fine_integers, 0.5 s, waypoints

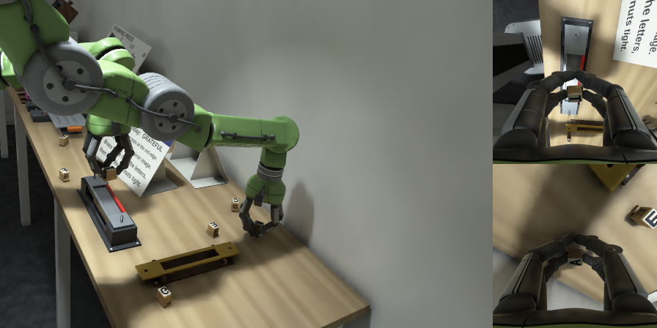R 615 -279 25, 0 0 -100, -51 86 0, 0, tips 18 -7 146, 18 6 146, -18 18 147, -18 -18 147. L 359 -1 120, 0 1 -100, 99 -12 0, 0, tips 18 7 146, 18 -6 146, -18 -17 147, -18 19 146. Base. Camera -80 -794 600, 69 59 -43, 70 -69 18
61457,-27879,2500,-8292,30299,10,0,1842,-690,14576,1842,627,14593,-1842,1801,14658,-1842,-1837,14665,35906,-66,11976,-23425,-20839,-88,0,1842,674,14596,1842,-636,14589,-1842,-1741,14669,-1842,1921,14648,0,0,0

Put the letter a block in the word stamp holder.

61458,-27880,2504,-8294,30302,0,32,1842,-593,14478,1842,311,14470,-1842,1210,14480,-1842,-1244,14490,35403,-1762,8094,-24994,-19023,17,0,1842,474,14507,1842,-313,14444,-1842,-1221,14495,-1842,1410,14493,11,6,2
